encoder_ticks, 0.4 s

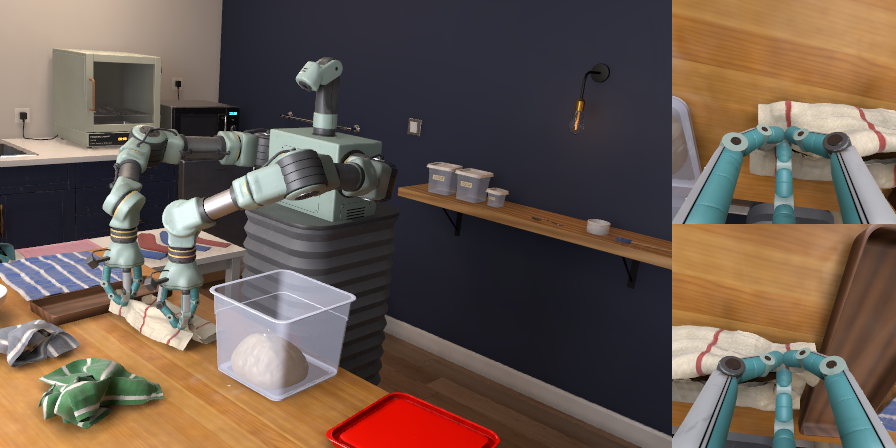R joints 96 13 -115 73 -101 82 -39, 578 -73 952, 0 0 -100, -31 -95 0, 1, tips 0 -9 144, 8 2 143, -8 5 144. L joints 102 19 -125 87 -95 72 -8, 541 115 952, 0 1 -100, 67 -74 -1, 2, tips 0 10 145, 8 -4 144, -8 -4 144. Torso joints 435. Base. Camera 1332 1321 1579, -70 -67 -25, -70 70 9
3137,2199,741,2878,898,2982,1602,1,0,-9,144,8,2,143,-8,5,144,3213,2267,631,3039,965,2868,1961,2,0,10,145,8,-4,144,-8,-4,144,435,0,0,2048

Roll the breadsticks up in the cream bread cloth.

3176,2252,748,3025,852,2953,1716,1,0,-4,142,-1,-1,138,1,-1,139,3260,2283,628,3151,913,2853,2073,0,0,3,141,-2,1,138,2,1,139,435,0,0,2048
